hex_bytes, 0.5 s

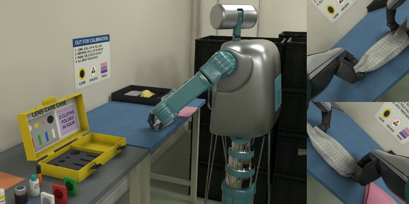R 101 627 1992, -7 100 -5, -95 -5 31, 14, tips 16 33 122, 20 62 124, 5 64 124. L 25 627 1826, -1 100 9, 88 5 -48, 14, tips 16 -31 123, 21 -60 124, 4 -62 124. Base. Camera 1462, 0 26 97, 100 -1 0

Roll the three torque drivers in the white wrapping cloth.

800800800800800800C887FC7D280C80581F80A800800817800800800800800800D0C7FE82580B8087E380F8007E6807800800800
